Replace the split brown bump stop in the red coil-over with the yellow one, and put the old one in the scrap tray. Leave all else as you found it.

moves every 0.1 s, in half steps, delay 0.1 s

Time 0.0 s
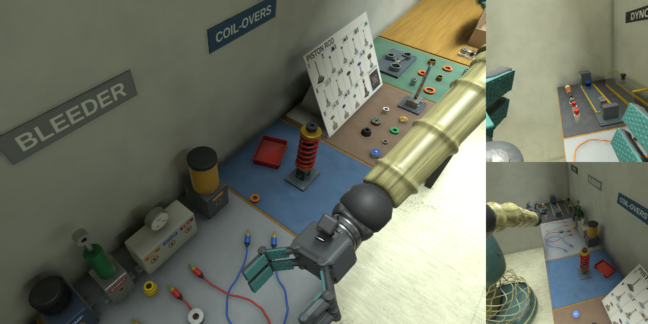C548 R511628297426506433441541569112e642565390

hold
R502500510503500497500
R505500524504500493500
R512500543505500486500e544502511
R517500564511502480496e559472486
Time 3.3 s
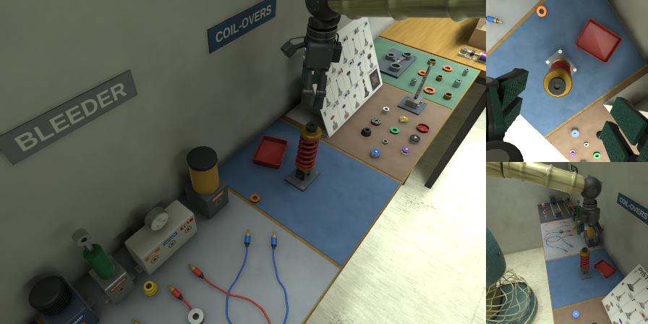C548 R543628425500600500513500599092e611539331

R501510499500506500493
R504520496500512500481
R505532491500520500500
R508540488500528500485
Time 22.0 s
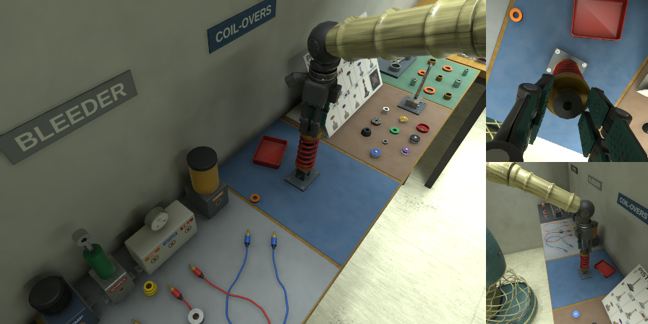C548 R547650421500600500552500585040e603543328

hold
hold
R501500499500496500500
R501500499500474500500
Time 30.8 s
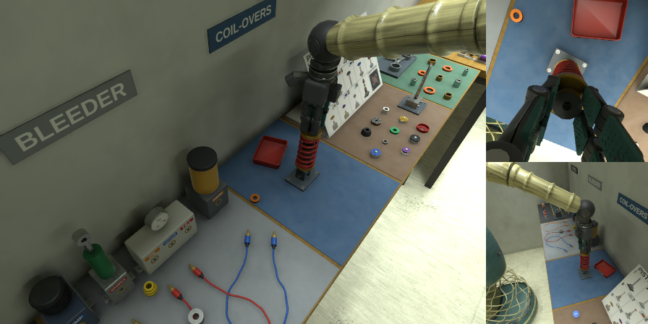C548 R547650421500600500552500585028e605542329

R500500500500446500500
R500500500500420500500
R500500500500404500500e564486557
R500500500500396500500
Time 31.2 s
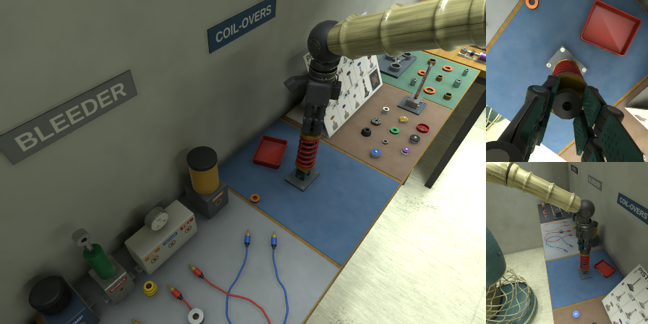C548 R547650421500600500509500600028e615540337

R500498500497394500500
R499498499497394500500e570502568
R499498499499396501500
R500498497497396500500e568514571
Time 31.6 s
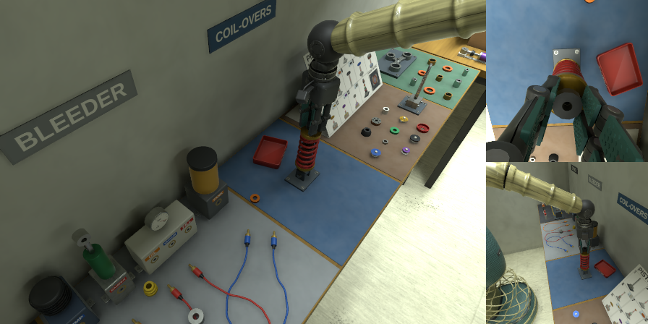C548 R547650421500600501434500576028e629540351

R500498497497394500500
R500498497497394500500
R500498497497396500500e558528570
R500496497499396499500
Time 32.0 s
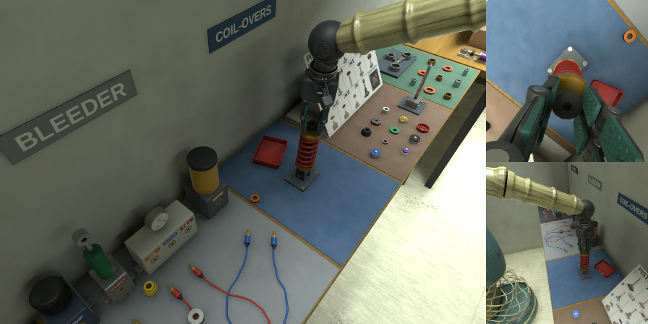C548 R547650421500600501400500505028e642544365

R500496497499396499500
R500496497499396499500e546540568
R500496497499394499500
R501496499499394499500
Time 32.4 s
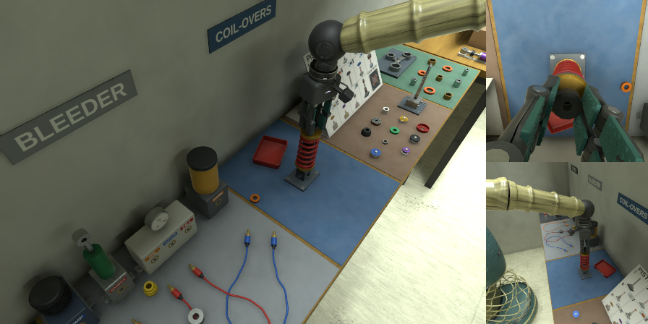C548 R547650421500600501426500433028e652552379

R501496499499394499500
R501496499499394499500e530546553
R501496499499396499500
R501494499499396499500e523546546
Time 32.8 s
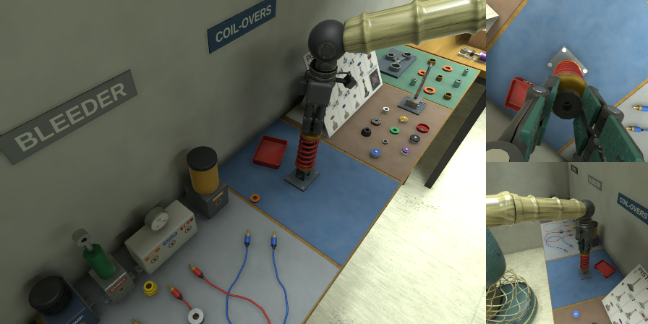C548 R547650421500600500497500400028e658561390

R501494499499394499500
R501494499500394500500
R500494500500396500500e515542536
R500494500499396499500
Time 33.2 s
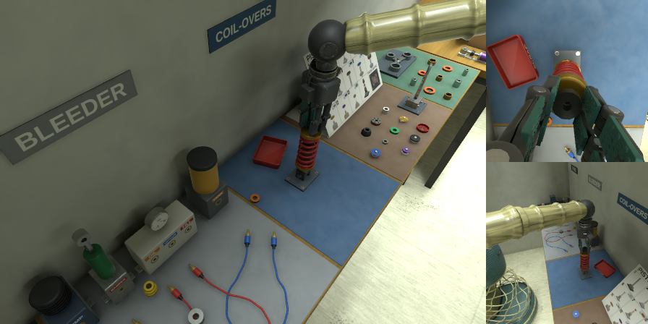C548 R547650421500600500562500422028e662568396

R500494500500394500500
R500494500500394500500e511538526
R500494500500396500500
R500494500500396500500e506534522
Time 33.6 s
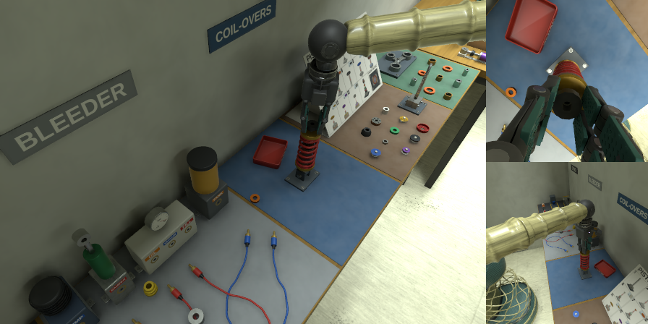C548 R547650421500600500600500500028e665579404

R500494500500394500500
R500492500500394500500e505534521
R500498500501398499500e504534520
R499502499500412500500
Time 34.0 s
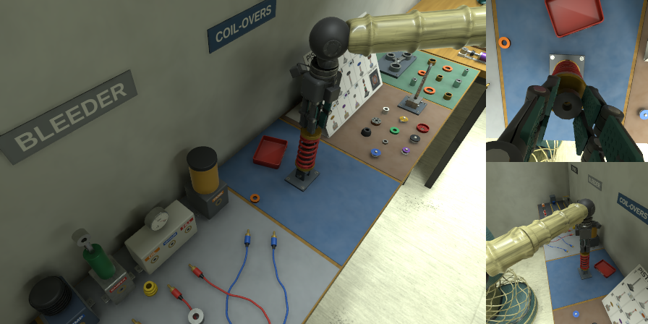C548 R547648421500600500570500571028e666586409

R499502499500432500500
R500500497500464500500
hold
R499500499500498500500
